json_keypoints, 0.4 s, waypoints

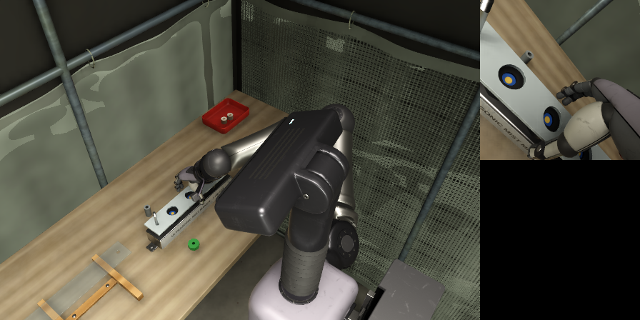R 491 -168 74, 1 1 -100, 100 -1 1, 71, tips 13 -2 104, 20 80 105, 5 81 105, -8 32 53. Base. Camera -101 347 977, 44 -55 -71, -79 -62 -1
{"arm": {"points": [490.0, -168.9, 193.8, 446.2, -167.5, 73.2, 536.8, -168.1, 74.4], "thumb": [12.7, -2.4, 104.1], "index": [19.6, 80.4, 105.4], "middle": [4.7, 81.1, 105.4], "ring": [-8.2, 32.2, 52.7]}, "base": [0.0, 0.0, 0.000]}

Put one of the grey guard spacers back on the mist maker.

{"arm": {"points": [494.1, -173.3, 213.7, 452.1, -171.9, 93.1, 539.3, -172.5, 94.2], "thumb": [12.5, -0.9, 104.9], "index": [19.5, 79.5, 105.4], "middle": [5.7, 78.9, 105.4], "ring": [-8.2, 33.2, 55.7]}, "base": [0.0, -0.3, 0.000]}
